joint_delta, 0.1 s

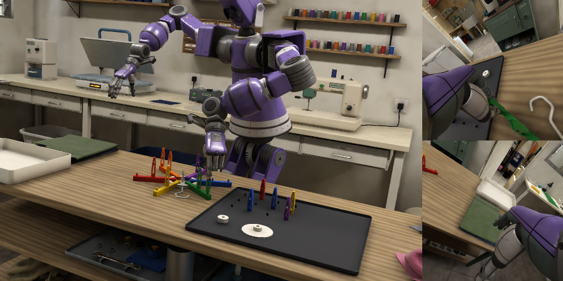R joints 21 116 -35 121 99 -17 3, 371 -390 222, 0 0 -100, 95 30 0, 96, tips 15 -12 123, 21 106 124, 4 106 125, -13 107 122. L joints 94 57 -113 106 37 -81 125, 459 345 79, 3 4 -100, -52 -86 -5, 0, tips 14 -34 124, 16 -54 125, 7 -44 63, -10 -38 59. Torso joints 506. Base. Camera 1321 1367 489, -63 -75 -22, -78 62 9

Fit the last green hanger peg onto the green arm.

R500500501500500500501500 L496498499496498503502499t505470486i506529484m500500500r500500500
